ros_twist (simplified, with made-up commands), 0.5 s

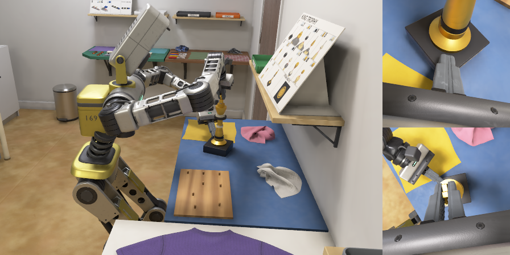R 446 129 266, 21 46 -86, 91 -42 0, 7. L 427 186 51, 23 -74 -63, -96 -30 -1, 0. Base. Camera 284 -1310 751, 2 91 -41, 100 -1 2

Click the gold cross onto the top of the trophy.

right_twist: {linear: {x: 0.000, y: -0.001, z: -0.017}, angular: {x: 0.00, y: 0.00, z: 0.00}}
right_gripper: {position: 0.000}
left_twist: {linear: {x: 0.000, y: 0.000, z: 0.000}, angular: {x: 0.00, y: 0.00, z: 0.00}}
left_gripper: {position: 0.004}
cmd_vel: {linear: {x: 0.000, y: 0.000}, angular: {z: 0.000}}
